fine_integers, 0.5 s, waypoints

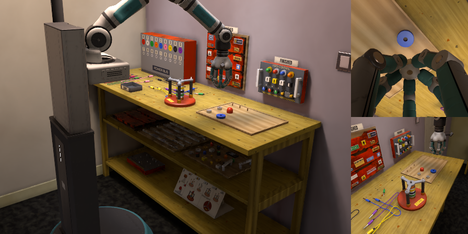R 633 -197 191, 0 0 -100, 3 100 0, 23, tips 0 -19 146, 18 -6 146, 11 16 146, -12 16 147, -17 -6 146. Base. Camera -574 -1649 704, 51 79 -35, 84 -54 1
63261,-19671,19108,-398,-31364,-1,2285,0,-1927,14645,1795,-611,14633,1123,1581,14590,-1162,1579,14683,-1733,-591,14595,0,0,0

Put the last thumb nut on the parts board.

66026,-31717,13187,-11802,-29083,11,778,0,-827,14142,409,-80,13834,503,401,13893,-358,102,13818,-334,-106,13796,-1,10,-1
